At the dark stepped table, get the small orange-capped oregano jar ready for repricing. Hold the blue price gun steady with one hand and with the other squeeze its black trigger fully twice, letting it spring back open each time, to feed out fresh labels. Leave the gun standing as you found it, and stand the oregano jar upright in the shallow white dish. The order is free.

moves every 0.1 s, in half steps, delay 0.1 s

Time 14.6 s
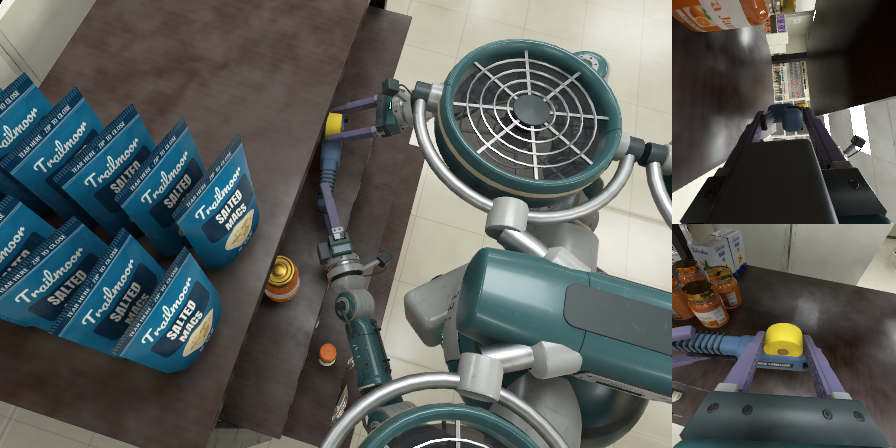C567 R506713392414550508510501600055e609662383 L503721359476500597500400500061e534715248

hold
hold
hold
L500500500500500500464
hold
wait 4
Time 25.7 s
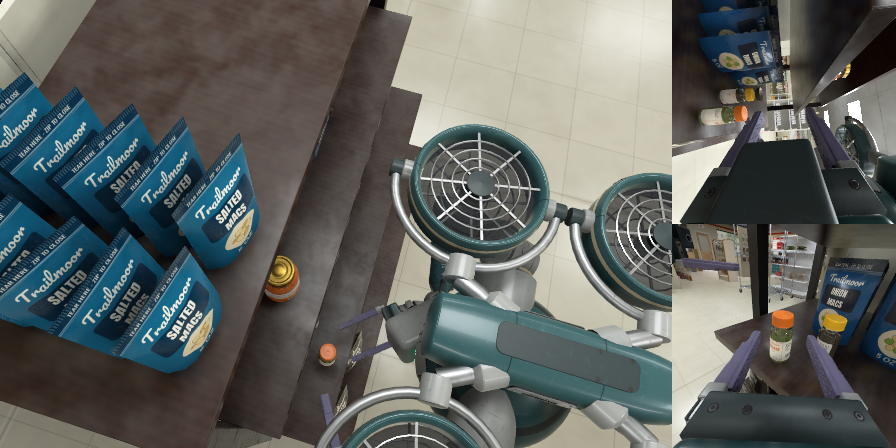C567 R518795295409516462462500593068e580762367 L505766265476500597500400500063e549733173

hold
R500502500 L500500500
hold
hold
E502502
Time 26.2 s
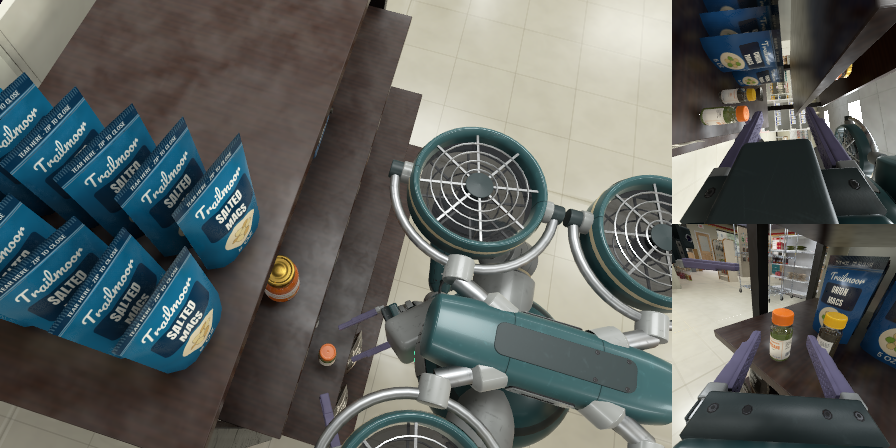C567 R518796295409516463462500593068e580763367 L505766265476500597500400500063e549733173

E518517
E545542
E571565
E580574
E566561
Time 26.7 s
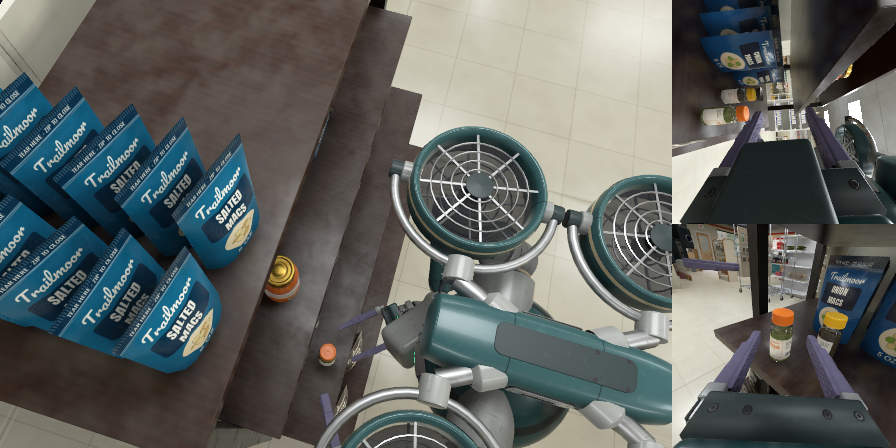C567 R518796295409516463462500593068e580763367 L505766265476500597500400500063e549733173

hold
hold
hold
hold
hold
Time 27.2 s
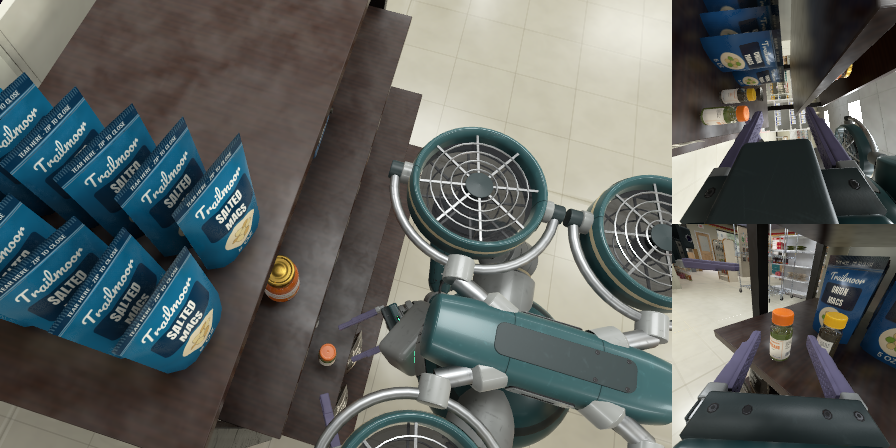C567 R518796295409516463462500593068e580763367 L505766265476500597500400500063e549733173

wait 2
R485502492
R468506486
R448508477
R439510473501500501500
R441510475
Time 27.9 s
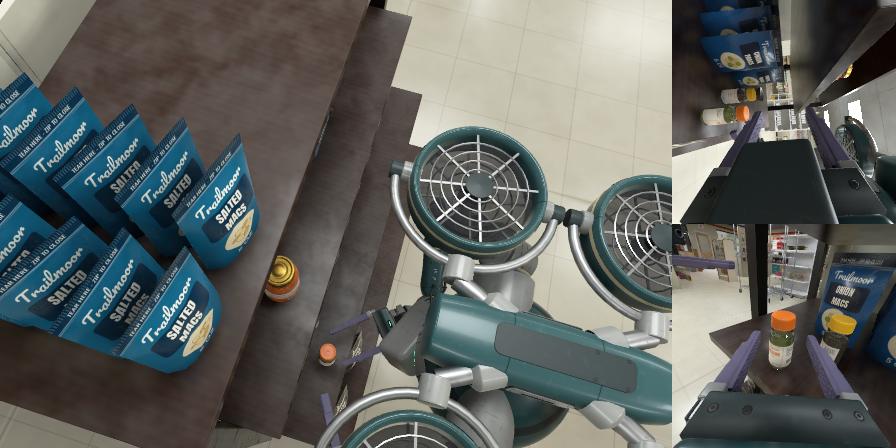C567 R511797292409515462462500593068e577764365 L505766265476500597500400500063e549733173

R450510479
R461506485
R472504488
R485502492
hold
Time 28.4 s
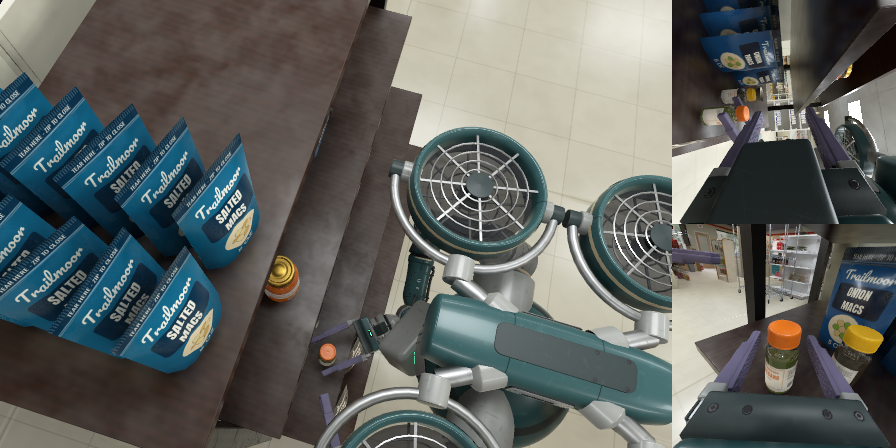C567 R501798287408515463462500593068e570766358 L505766265476500597500400500063e549733173

hold
R501500501500500500495
hold
hold
R500502500500500500495
hold
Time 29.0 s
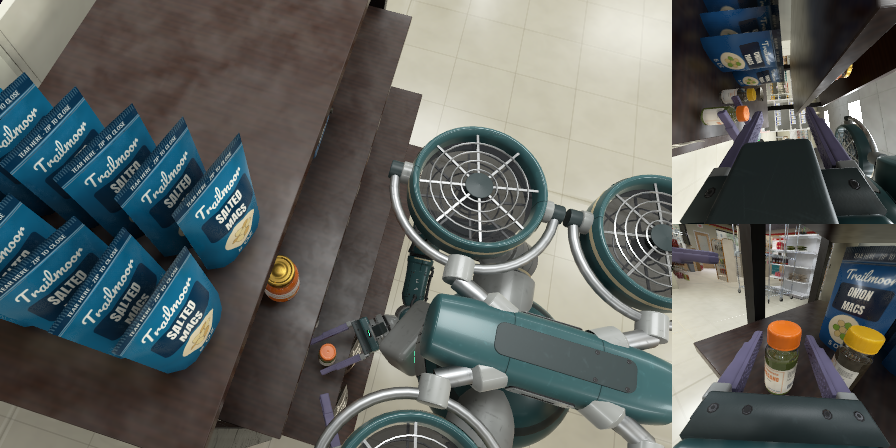C567 R500799287408515463462500593063e569766358 L505766265476500597500400500063e549733173

R500500500500500500495
hold
R500500500500500500495
hold
R500500500500500500495
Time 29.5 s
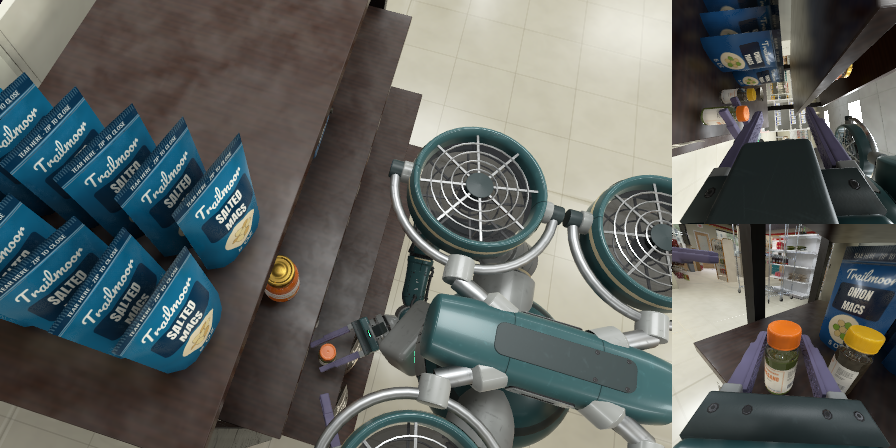C567 R500799287408515463462500593048e570766358 L505766265476500597500400500063e549733173

hold
R500500500500500500495
hold
R500500500500500500495
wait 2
R508478506
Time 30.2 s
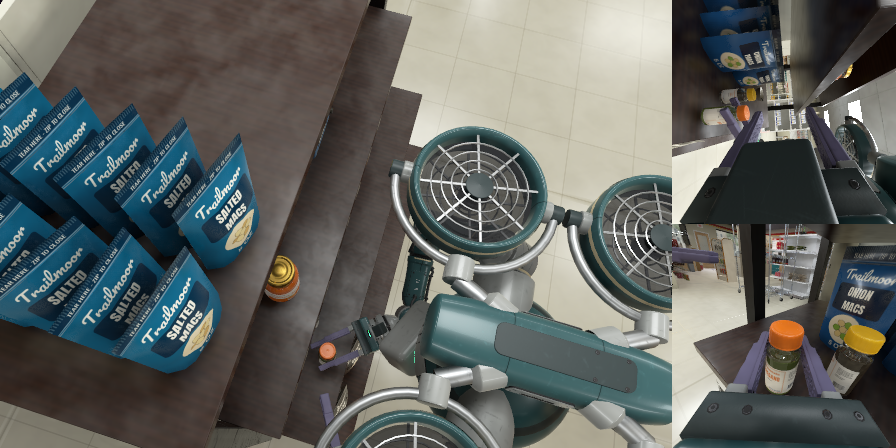C567 R500799287408515463462500593042e570766358 L505766265476500597500400500063e549733173

R516456518499502501500
R530442549498508507500e523476545
R537442580497516511500
R539452606495522515500
R535462616494524514500
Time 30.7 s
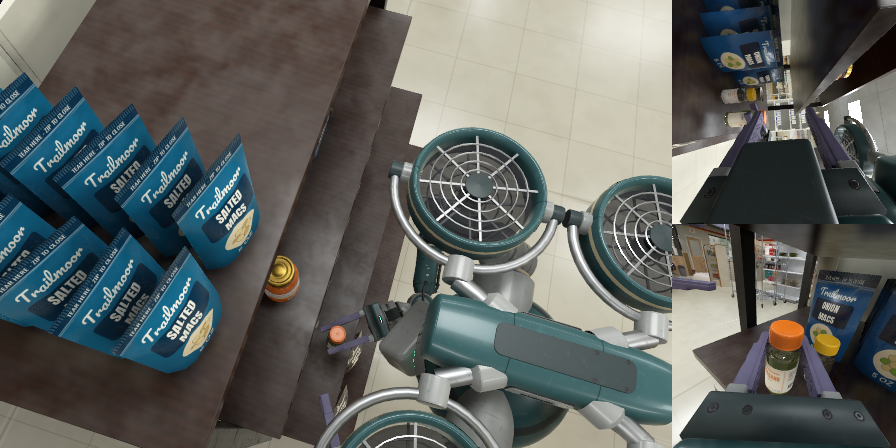C567 R507788298406511469468499595042e574762366 L505766265476500597500400500063e549733173

R523474624495528513500
R510482630497530506500
R494492631499530499500e534450536
R484498633499530493500
R477504631499530490500
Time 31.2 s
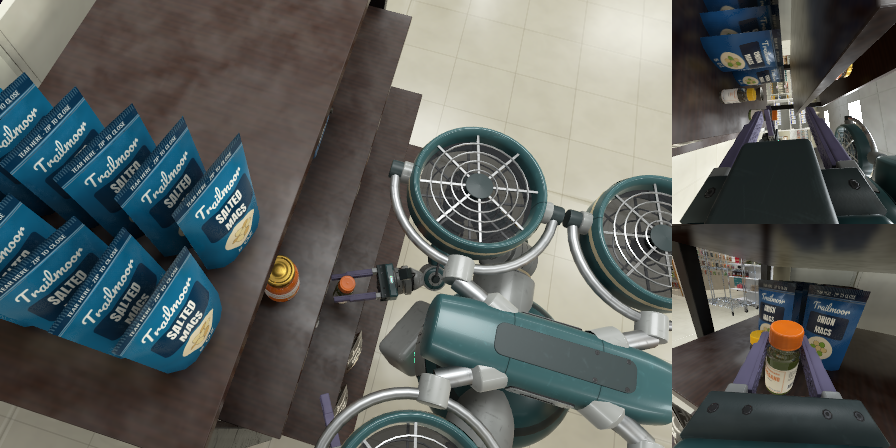C567 R510783328401506490490501600042e587752377 L505766265476500597500400500063e549733173

R475506631499530490500
R476506629499530490500
R477504631499532490500
R477504631499532490500
R479504630500532492500
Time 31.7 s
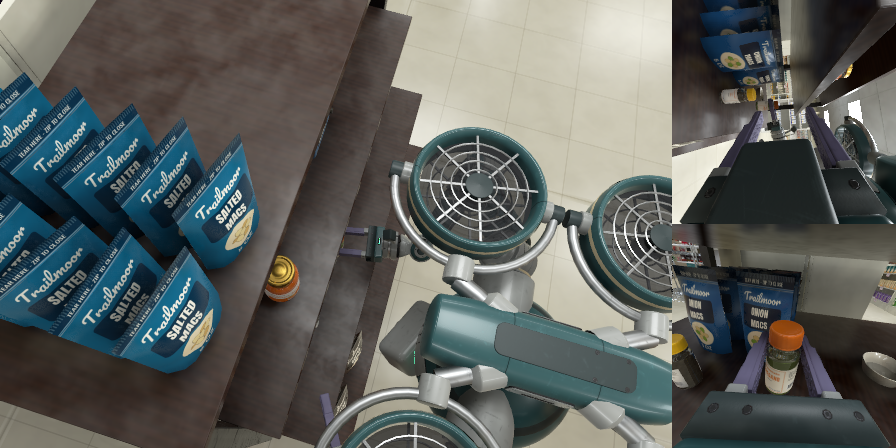C567 R504785360402514515516502599042e592742382 L505766265476500597500400500063e549733173

R479504630500532494500
R479506630502534496500
R479504630500536497500e479496501
R480504631501536499500
R479504630501536501500
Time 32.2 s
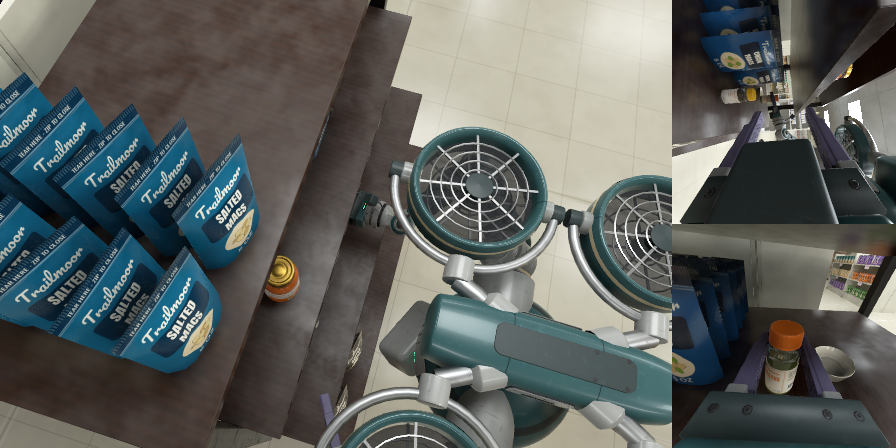C567 R498786392411518542542500591042e591739383 L505766265476500597500400500063e549733173

R480506631501536501500
R482504624501538501500
R485504613503534500500
R489504590503528500500
R492502565501520501500
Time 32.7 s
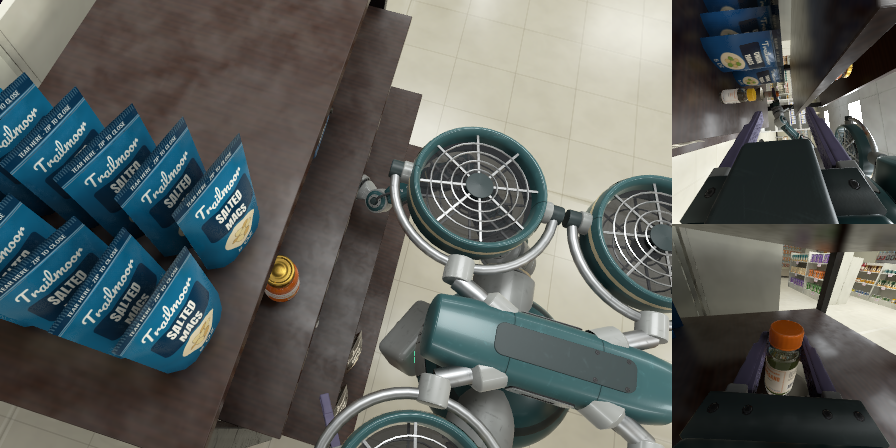C567 R494787422427516566567500574042e583742381 L505766265476500597500400500063e549733173

R496502531
R498502510
hold
R500500500
hold
R500510500
R501528499
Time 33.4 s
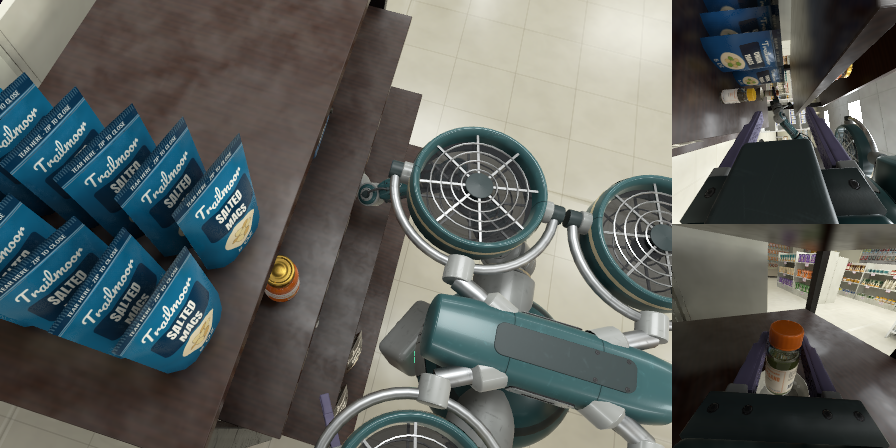C567 R493787428431515570571500570042e578744379 L505766265476500597500400500063e549733173

R503544497
R503548497
R503540500
R500528500
R500518500
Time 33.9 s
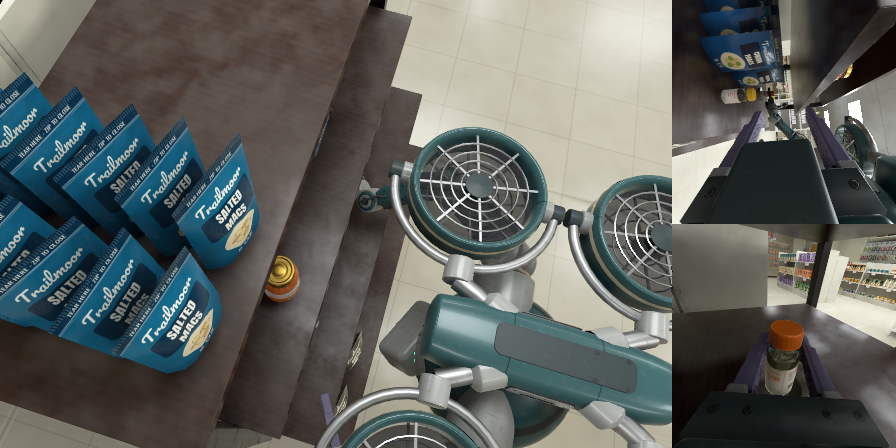C567 R494796427431515570571500570042e575749376 L505766265476500597500400500063e549733173

hold
hold
hold
R501500499
hold
hold
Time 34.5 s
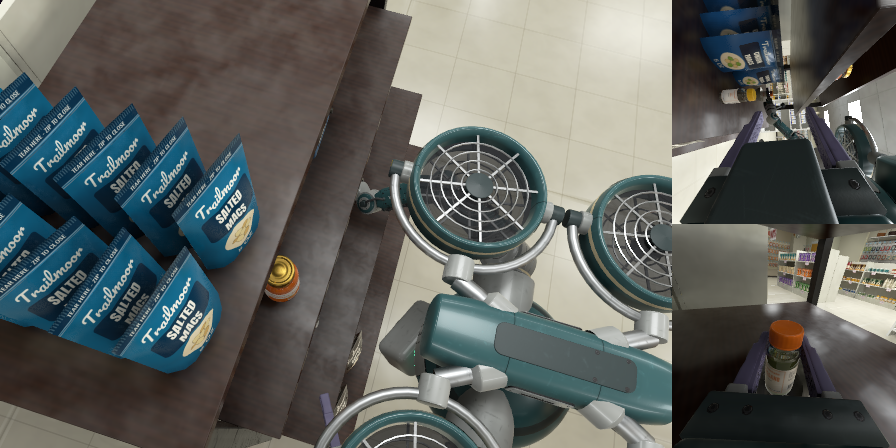C567 R494798427431515571571500570042e575751375 L505766265476500597500400500063e549733173

hold
R500500500500500500524
hold
hold
hold
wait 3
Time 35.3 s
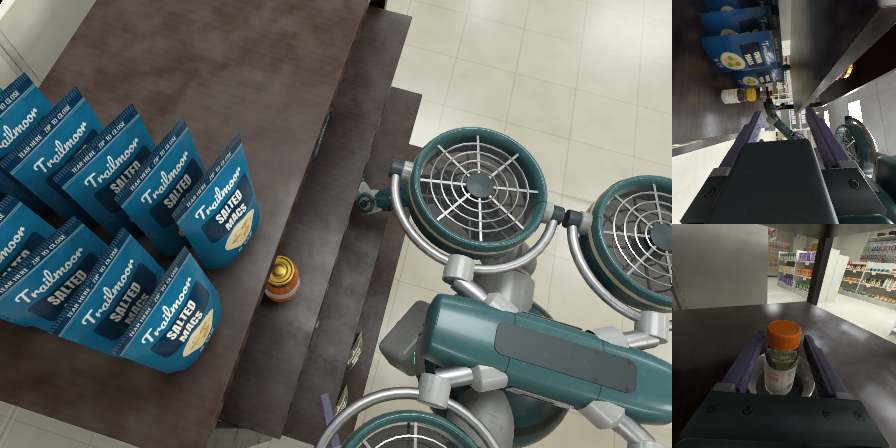C567 R494798427431515570571500570063e575751375 L505766265476500597500400500063e549733173

hold
hold
R513498488
R529496470
R553492448
R566488433
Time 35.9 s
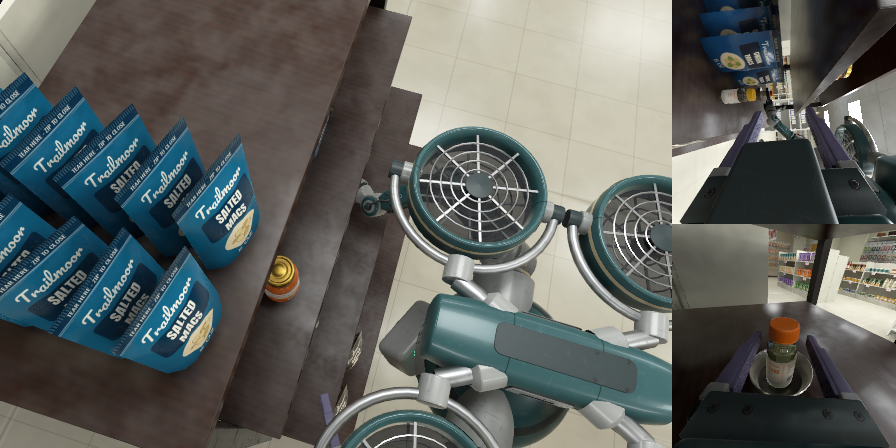C567 R499797422431515570571500570066e580749377 L505766265476500597500400500063e549733173

R575484425
R573484426
R559486440
R542490455
R523494475
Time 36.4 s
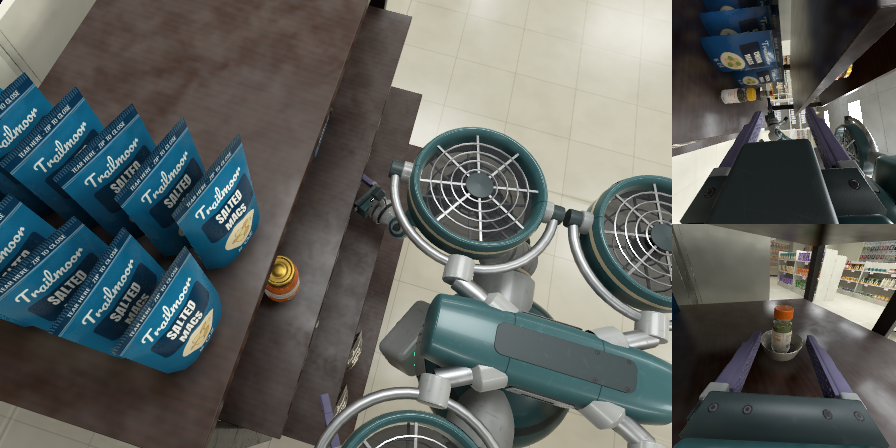C567 R513794407431516570571500570066e590745381 L505766265476500597500400500063e549733173

hold
hold
hold
hold
hold
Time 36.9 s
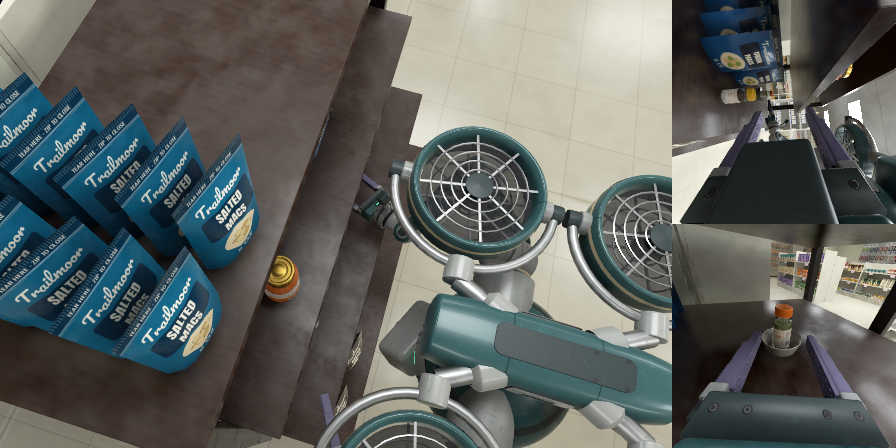C567 R515793405431515570571500570066e592744381 L505766265476500597500400500063e549733173

hold
hold
hold
hold
